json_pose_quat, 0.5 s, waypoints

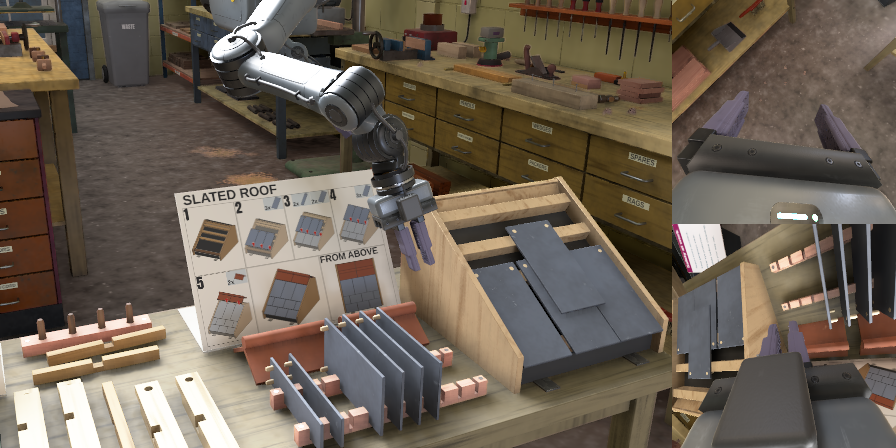R -6 -768 199, 26 -24 -93, -95 10 -29, 15. L 428 382 140, 55 -38 -74, -75 -61 -25, 94. Base. Camera -597 -1732 671, 39 85 -35, 91 -41 1
{"right": {"position": [-0.006, -0.768, 0.199], "rotation": [0.018, -0.647, 0.740, -0.180], "gripper": 0.015}, "left": {"position": [0.428, 0.382, 0.140], "rotation": [0.039, 0.823, -0.442, 0.355], "gripper": 0.094}, "base": [0.000, 0.000, 0.000]}

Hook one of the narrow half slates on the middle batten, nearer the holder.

{"right": {"position": [-0.196, -0.788, 0.172], "rotation": [-0.148, -0.688, 0.689, -0.175]}}
